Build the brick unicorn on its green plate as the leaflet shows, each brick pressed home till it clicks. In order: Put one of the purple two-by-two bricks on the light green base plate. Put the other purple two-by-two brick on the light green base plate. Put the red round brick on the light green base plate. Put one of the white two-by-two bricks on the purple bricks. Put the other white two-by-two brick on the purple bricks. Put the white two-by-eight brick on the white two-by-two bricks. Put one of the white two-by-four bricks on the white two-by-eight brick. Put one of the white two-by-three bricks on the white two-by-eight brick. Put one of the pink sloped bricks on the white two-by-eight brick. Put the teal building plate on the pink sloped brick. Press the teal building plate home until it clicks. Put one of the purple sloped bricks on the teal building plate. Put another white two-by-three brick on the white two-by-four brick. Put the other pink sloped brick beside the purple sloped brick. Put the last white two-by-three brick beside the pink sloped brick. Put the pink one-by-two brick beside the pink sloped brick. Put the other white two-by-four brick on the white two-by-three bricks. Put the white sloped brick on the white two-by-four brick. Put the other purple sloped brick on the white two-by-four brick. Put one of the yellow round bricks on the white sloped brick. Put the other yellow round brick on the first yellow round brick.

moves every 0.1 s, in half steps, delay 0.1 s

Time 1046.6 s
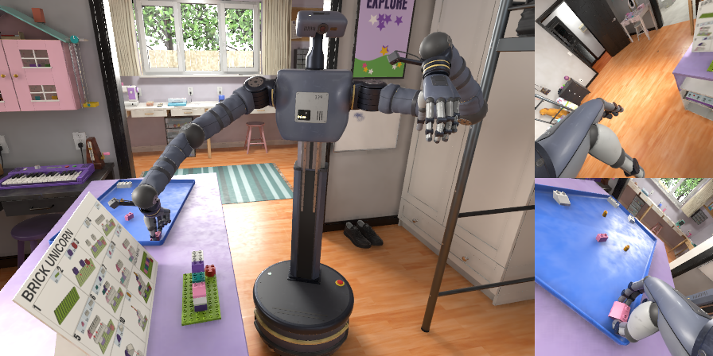C521 R402648490500600500489500599030t515525625i523570625m507569625r490540566l478539560e431569533 L599543442500600500519500598096t515512623i521394624m504394625r487393622l472396602e661539502

Ri500496500
Rt500507498i500499499m500497499
Rt501518495i499495498m500492497r500500497l501501498
Rt502526492i499490497m500488496
Rt502526491i499488497m500487495r500500497l501500497
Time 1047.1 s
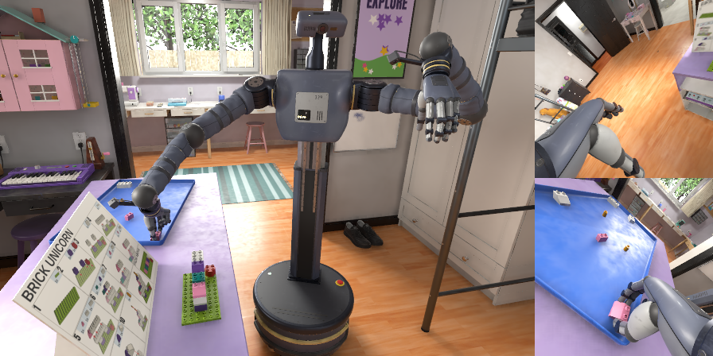C521 R402648490500600500489500599027t515527624i523569625m506569625r490540564l479540558e431569533 L599543442500600500519500598096t515512623i521394624m504394625r487393622l472396602e661539502

Rt502524492r500500497l500500498
Rr500500497l500500498
Rr500500497l500500498
Rr500500497l501501498
hold
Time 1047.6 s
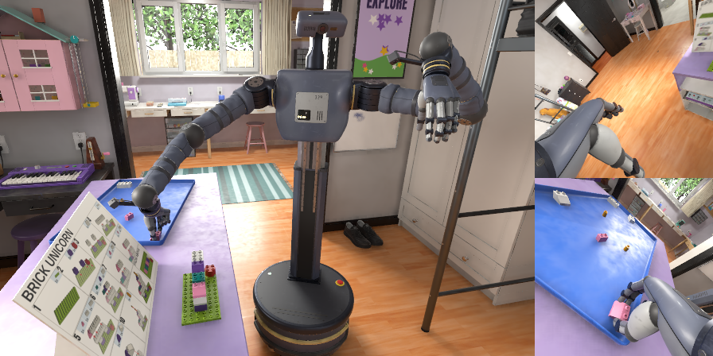C521 R402648490500600500489500599026t515528624i524569625m507569625r490540560l479540554e431569533 L599543442500600500519500598096t515512623i521394624m504394625r487393622l472396602e661539502

R500496500r500501498l500501498
R500486500
R499474502
R499462502t503524492r500501498l500501498
R500462500502500501500
R500470500e488482504
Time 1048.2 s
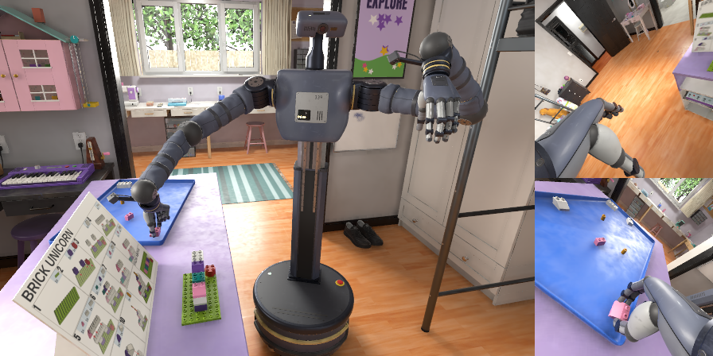C521 R402643490500600500489500599026t516528624i524569625m507569625r490541557l478541552e428567535 L599543442500600500519500598096t515512623i521394624m504394625r487393622l472396602e661539502

R500484500500500500500r499502499
hold
R500498500
hold
hold
R506486494500494500500
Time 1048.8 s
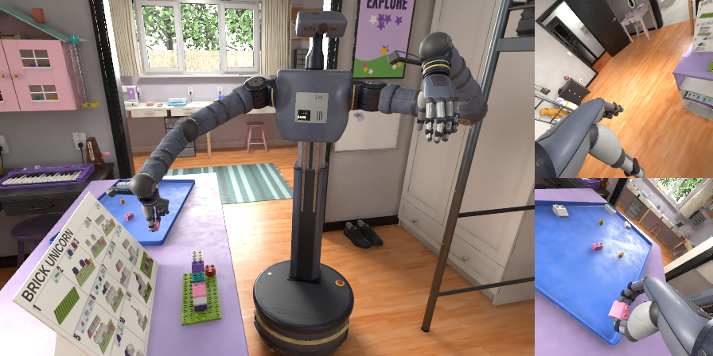C521 R402639490500600500489500599026t516528624i524569625m507569625r490543555l478542551e426564536 L599543442500600500519500598096t515512623i521394624m504394625r487393622l472396602e661539502

R510474488500486500500
R517470480500476500500
R524472473500468500500
R528476468500464500500
R527480465500462500500
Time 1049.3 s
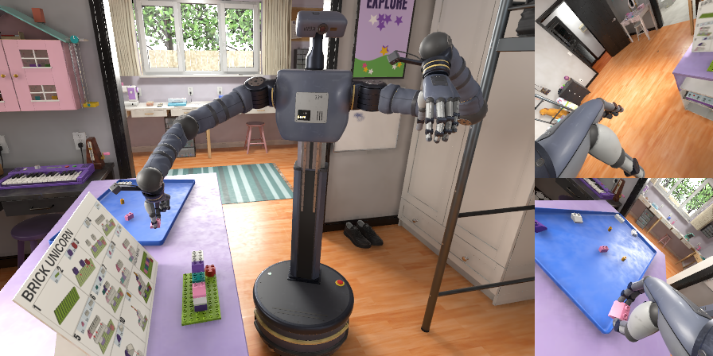C521 R406633486500600500472500596026t516528624i524569625m507568625r490543555l478542551e425562536 L599543442500600500519500598096t515512623i521394624m504394625r487393622l472396602e661539502

R529482466500462500500
R529482466500462500500
R528482468500462500500
R528484468500464500500e504486486
R528484468500464500500e504484486
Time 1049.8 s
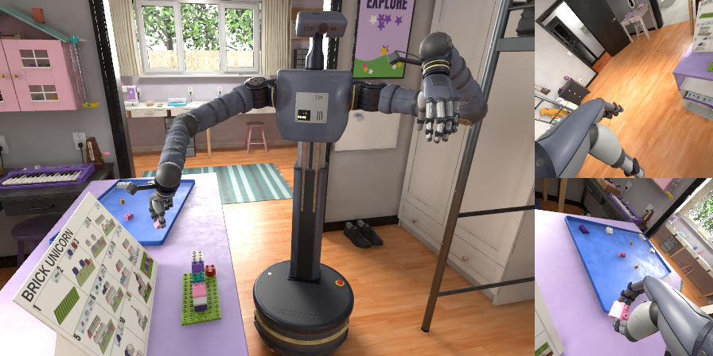C521 R414627476500600500439500579026t516528624i524569625m507568625r490543555l478542551e426560533 L599543442500600500519500598096t515512623i521394624m504394625r487393622l472396602e661539502

R529484466500462500500
R531484463500462500500
R531484463500462500500
R533484459500462500500
R534482458500462500500
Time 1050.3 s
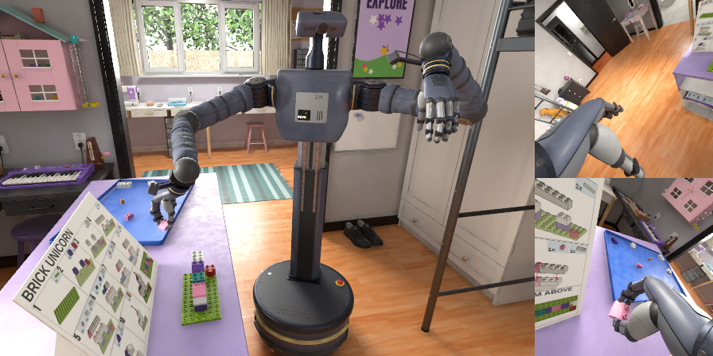C521 R422623466500600500415500552026t516528624i524569625m507568625r490543555l478542551e428557529 L599543442500600500519500598096t515512623i521394624m504394625r487393622l472396602e661539502

R538482455500464500500
R540480452500464500500
R544480445500462500500
R549480441500462500500e526484471
R556476434500464500500e535482463
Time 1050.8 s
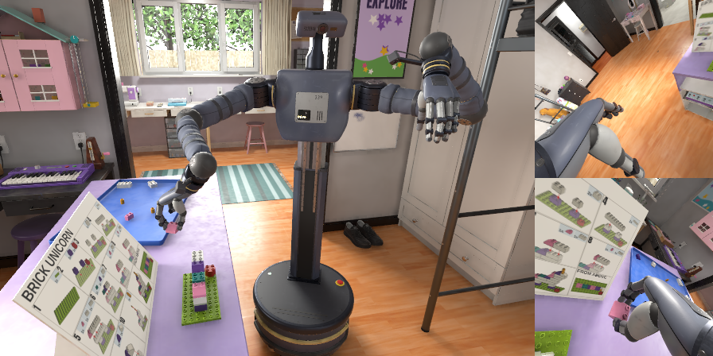C521 R433618453500600501402500518026t516528624i524569625m507568625r490543555l478542551e433554523 L599543442500600500519500598096t515512623i521394624m504394625r487393622l472396602e661539502

R563476424498466499500e548484455
R566480419498466499500
R567486422500468500500
R556508434500474500500
R542530449497482501500
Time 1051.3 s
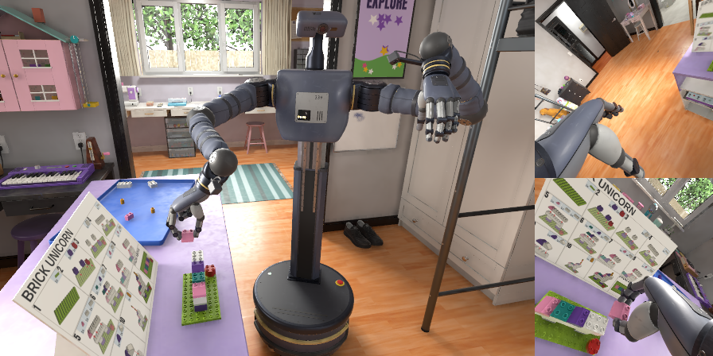C521 R450612432500600501401500485026t516528624i524569625m507568625r490543555l478542551e447551510 L599543442500600500519500598096t515512623i521394624m504394625r487393622l472396602e661539502

R522538473497490501500
R506534494
R497524501
R497516501
hold
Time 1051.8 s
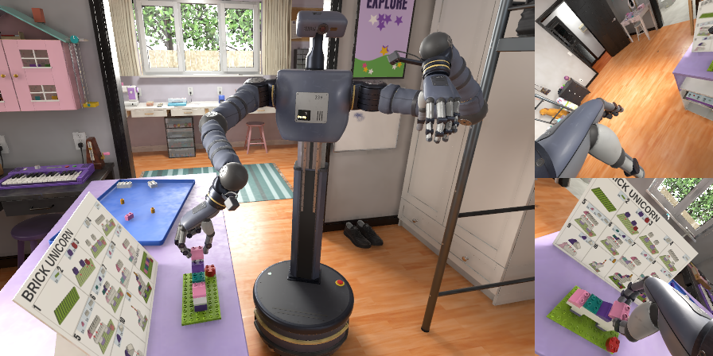C521 R455620425500600501403500476026t516528624i524569625m507568625r490543555l478542551e456555506 L599543442500600500519500598096t515512623i521394624m504394625r487393622l472396602e661539502

R502504501
hold
hold
hold
R499502502
R499504502502500501500
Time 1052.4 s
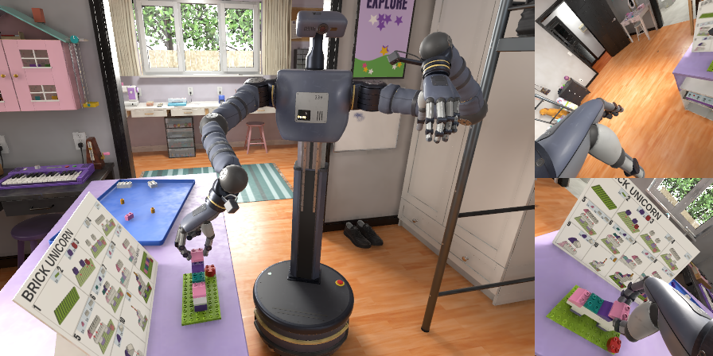C521 R455621425500600500403500476026t516528624i524569625m507568625r490543555l478542551e457555506 L599543442500600500519500598096t515512623i521394624m504394625r487393622l472396602e661539502

R500506500
hold
R503504499
hold
R500502500
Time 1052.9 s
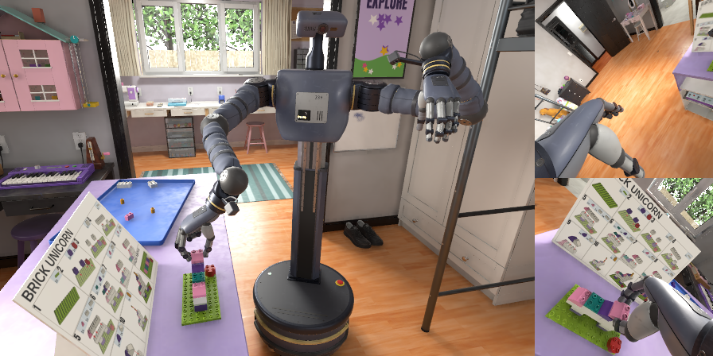C521 R455623425499600501403499476026t516528624i524569625m507568625r490543555l478542551e458556506 L599543442500600500519500598096t515512623i521394624m504394625r487393622l472396602e661539502

R497502501
hold
R496502502
R498502503
R501502503
